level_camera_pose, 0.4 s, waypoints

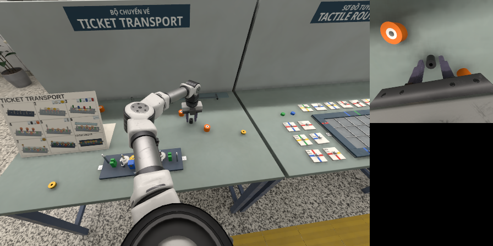R 40 623 628, 1 100 0, 99 -1 12, 38. Base. Camera 1470, 0 72 69, 100 0 0
R510656407501600500599499512038 B500500500

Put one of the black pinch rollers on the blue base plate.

R510656407501600500599499512000
